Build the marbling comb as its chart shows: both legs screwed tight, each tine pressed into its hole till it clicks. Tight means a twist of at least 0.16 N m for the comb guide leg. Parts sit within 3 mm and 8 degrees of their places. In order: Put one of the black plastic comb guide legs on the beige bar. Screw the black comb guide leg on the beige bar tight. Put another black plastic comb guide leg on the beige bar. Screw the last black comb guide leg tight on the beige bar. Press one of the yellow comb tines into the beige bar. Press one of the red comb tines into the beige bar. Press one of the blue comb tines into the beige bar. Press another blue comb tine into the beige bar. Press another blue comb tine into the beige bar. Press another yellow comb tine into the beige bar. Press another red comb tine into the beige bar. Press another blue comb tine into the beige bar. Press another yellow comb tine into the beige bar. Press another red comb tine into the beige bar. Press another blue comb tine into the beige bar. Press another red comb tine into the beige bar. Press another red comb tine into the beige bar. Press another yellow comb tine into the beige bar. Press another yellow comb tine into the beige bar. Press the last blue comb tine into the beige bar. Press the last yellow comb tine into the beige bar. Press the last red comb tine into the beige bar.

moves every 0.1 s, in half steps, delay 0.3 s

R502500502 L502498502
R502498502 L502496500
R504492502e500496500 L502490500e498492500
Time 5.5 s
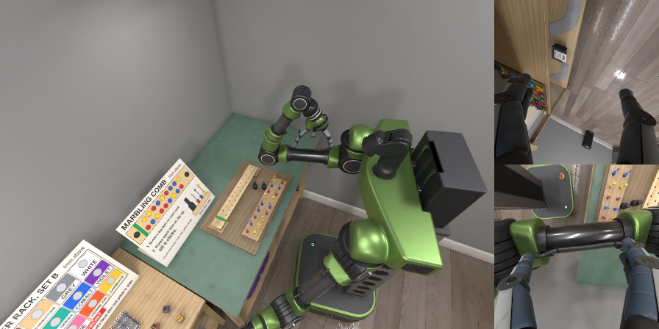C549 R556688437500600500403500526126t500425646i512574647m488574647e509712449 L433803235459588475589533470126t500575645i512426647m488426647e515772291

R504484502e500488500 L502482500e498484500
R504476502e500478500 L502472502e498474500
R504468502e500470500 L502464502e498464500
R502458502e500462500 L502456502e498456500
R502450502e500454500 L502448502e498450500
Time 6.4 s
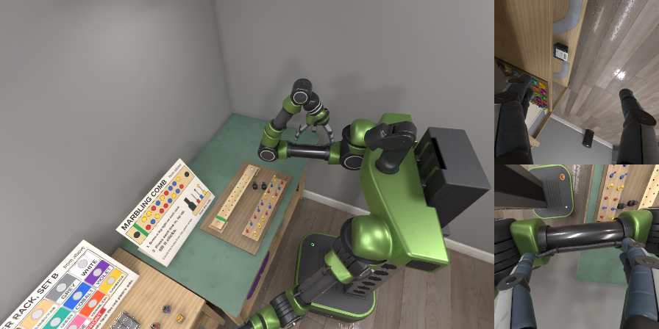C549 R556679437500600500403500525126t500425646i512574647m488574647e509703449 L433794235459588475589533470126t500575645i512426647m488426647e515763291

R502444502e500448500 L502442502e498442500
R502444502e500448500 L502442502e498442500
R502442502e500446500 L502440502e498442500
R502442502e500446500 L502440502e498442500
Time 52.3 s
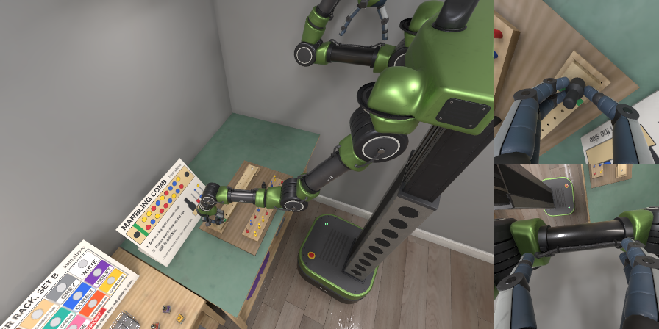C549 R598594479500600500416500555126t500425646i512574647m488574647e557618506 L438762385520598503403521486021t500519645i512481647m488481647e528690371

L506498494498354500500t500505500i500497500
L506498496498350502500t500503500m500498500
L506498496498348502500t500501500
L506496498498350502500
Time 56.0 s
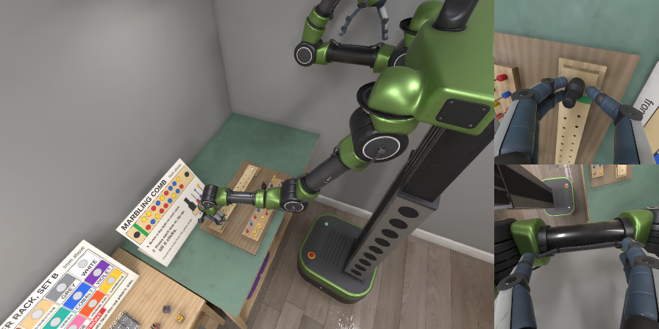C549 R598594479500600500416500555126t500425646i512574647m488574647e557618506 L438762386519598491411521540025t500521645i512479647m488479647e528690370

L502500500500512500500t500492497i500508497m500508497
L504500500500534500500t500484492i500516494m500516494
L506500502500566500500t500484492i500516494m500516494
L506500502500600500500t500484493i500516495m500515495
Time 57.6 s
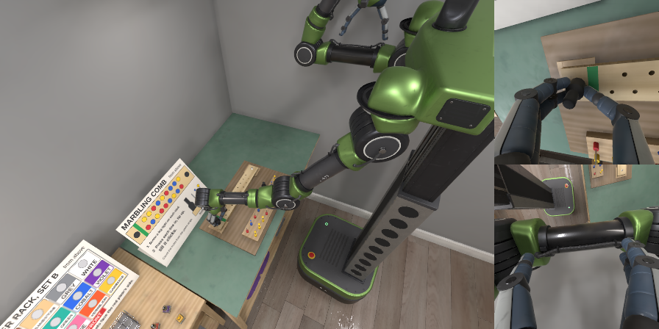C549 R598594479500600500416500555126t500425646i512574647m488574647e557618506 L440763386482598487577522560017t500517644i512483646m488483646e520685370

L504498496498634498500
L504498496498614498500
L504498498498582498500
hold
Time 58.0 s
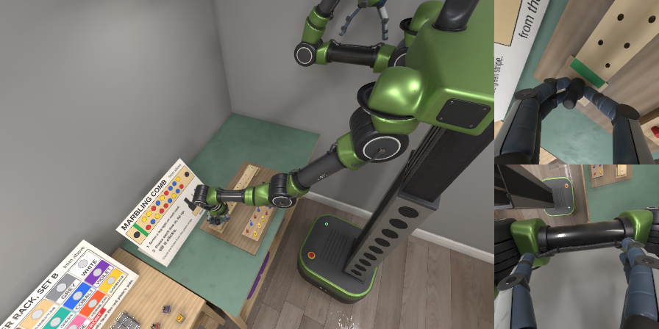C549 R597594479500600500416500555126t500425646i512574647m488574647e557618506 L440763385478598502598522497017t500517644i512483646m488483646e518683372

hold
L504498500498508500500
hold
hold
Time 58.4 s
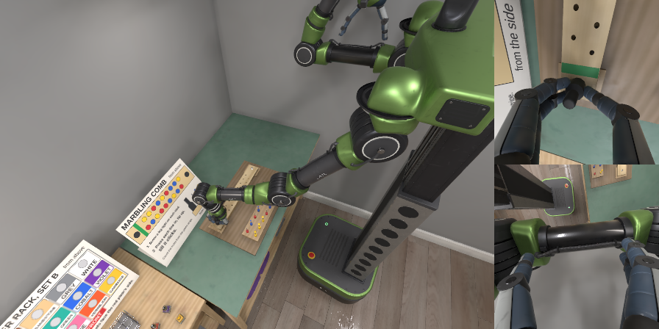C549 R597594479500600500416500555126t500425646i512574647m488574647e557618506 L440763385482598510587521455017t500517644i512483646m488483646e518683373

hold
hold
L504498500500512500500t500477489i500520492m500520492
L502498500500526500500t500476489i500521492
L502498500500536500500i500521491
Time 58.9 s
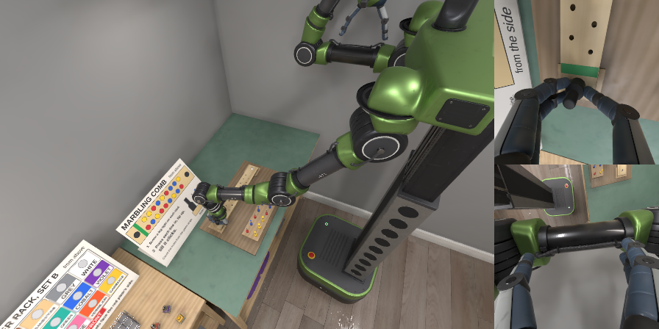C549 R597594479500600500416500555126t500425646i512574647m488574647e557618506 L440763385482598510586521454017t500517644i512483646m488483646e518683373

L502498500498540500500
L502498500498542500500t500476488
L502498500500542500500
L502498498500542500500
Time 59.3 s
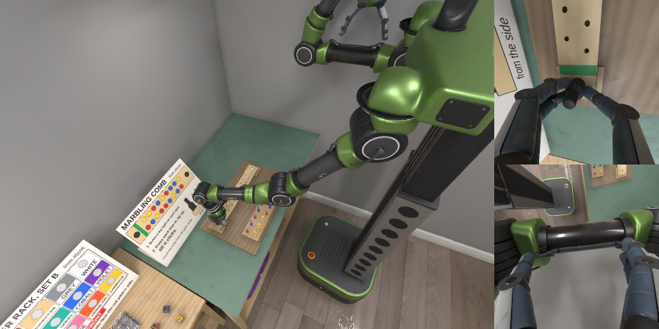C549 R597594479500600500416500555126t500425646i512574647m488574647e557618506 L440763385484598513578521441017t500517644i512483646m488483646e518683373

L502498498500542500500
L502498500500542502500
L502498500498542502500
L502498500498542502500
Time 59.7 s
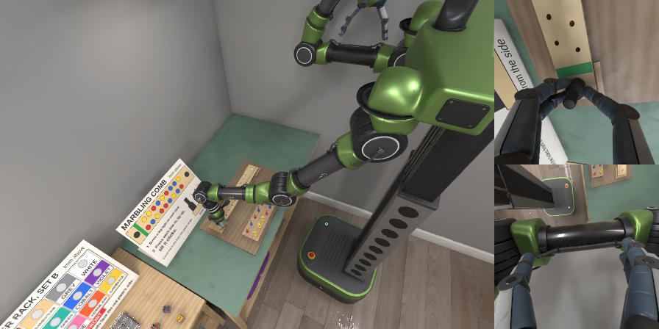C549 R597594479500600500416500555126t500425646i512574647m488574647e557618506 L439763385487598516563521425017t500517644i512482646m488483646e519683373

L502498500498540500500
L502498500500534500500
L502498500500526500500
L504498500500520500500
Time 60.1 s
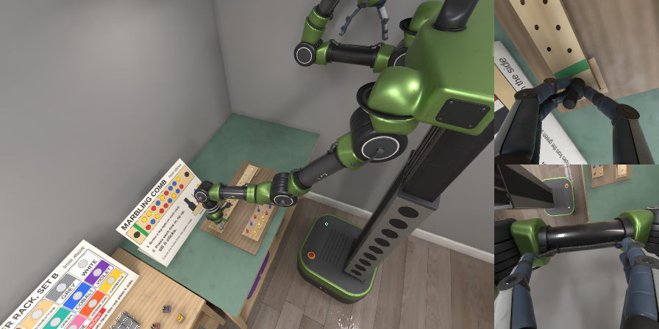C549 R597594479500600500416500555126t500425646i512574647m488574647e557618506 L439763385490598519545521413017t500517644i512482646m488483646e520684374

L504498500500518500500
L504498500500496500500
hold
hold
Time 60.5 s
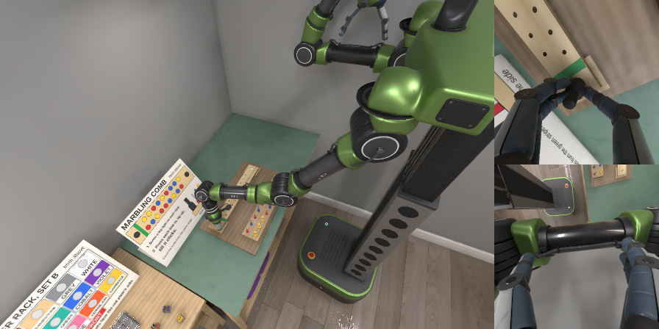C549 R597594479500600500416500555126t500425646i512574647m488574647e557618506 L439763384493598520534521408017t500517644i512482646m488484646e520685373

hold
hold
Lt500485494i500514495m500512496
Lt500497499i500502499m500502499
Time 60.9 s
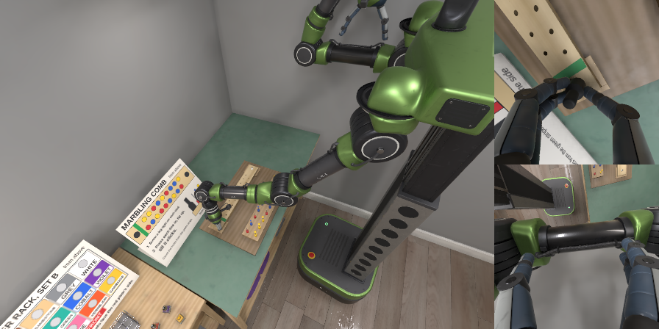C549 R597594479500600500416500555126t500425646i512574647m488574647e557618506 L439763384492598520538521410019t500518644i512481646m488483646e520684373

Lt500501500i500499500m500499500
Lt500502500i500498500m500498500
Lt500503500i500497500m500497500
Lt500506500i500494500m500493500
Lt500508501i500493500m500491500
Lt500506501i500495500
Lm500497500
hold
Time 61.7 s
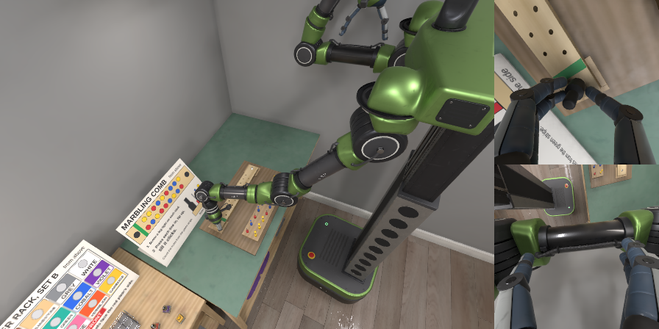C549 R597594479500600500416500555126t500425646i512574647m488574647e557618506 L439763384493598520538521410031t500524645i512475646m488476646e520685373

L502496500500484500500t500501500
L502496502500446502500
L504496504498406502500
L506496504498380500500
L506498504500368500500
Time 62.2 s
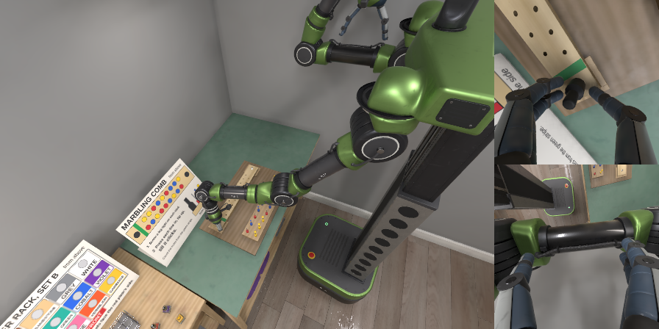C549 R597594479500600500416500555126t500425646i512574647m488574647e557618506 L439763385492598519541521411038t500528645i512473647m488473646e520684373

L506496504500366500500
L506498504500364500500
L506498504500364498500
L504498504502362498500
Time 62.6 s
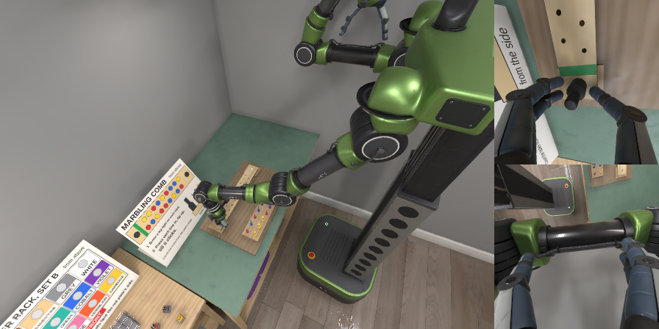C549 R597594479500600500416500555126t500425646i512574647m488574647e557618506 L439763385481598510585522452038t500528645i512473647m488473646e518683373

L502496504502362500500
L502490504502378500500
L504472502502414500500
L504448502502450500500
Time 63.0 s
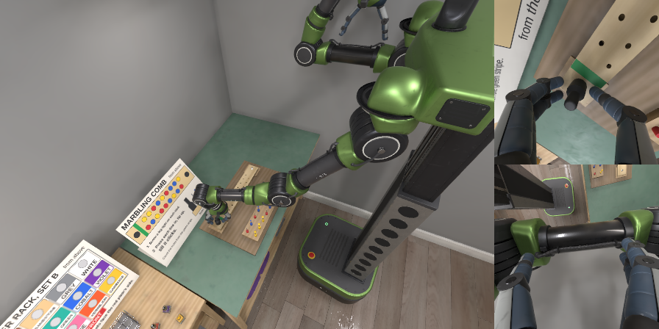C549 R597594479500600500416500555126t500425646i512574647m488574647e557618506 L439763386479598494595522523038t500528645i512473647m488473646e518683372

L504422500500476500500
L515410511500488500500
L543416535500492500500
L573438562500492500500
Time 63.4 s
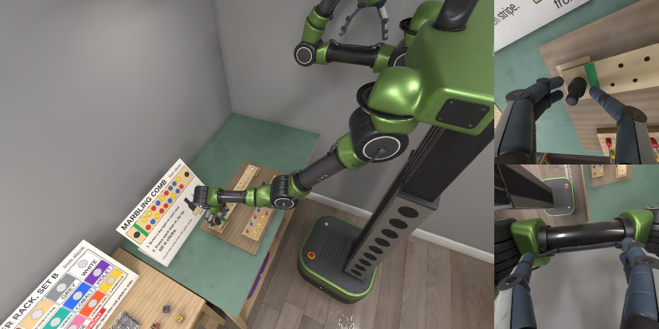C549 R597594479500600500416500555126t500425646i512574647m488574647e557618506 L440758386484598486574521564038t500528645i512473647m488473646e521685370

L597464583500492500500
L608482596500492500500
L612494599500492500500
L612498599500492500500
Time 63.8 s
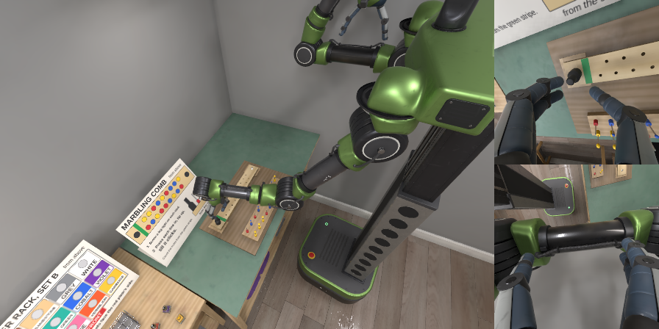C549 R597594479500600500416500555126t500425646i512574647m488574647e557618506 L446746392485598486570521568038t500528645i512473647m488473646e529691372

L612500597500492500500
L612500597500492498500
L612500599502492498500
L612500599502492498500
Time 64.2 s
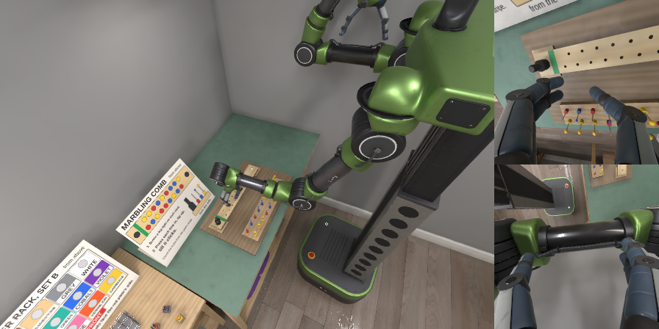C549 R598594480500600500416500555126t500425646i512574647m488574647e557618506 L463745407485598484567522571038t500528645i512473647m488473646e543696375

L612500597502492500500
L608502594500492500500
L599510586500492500500
L582518572
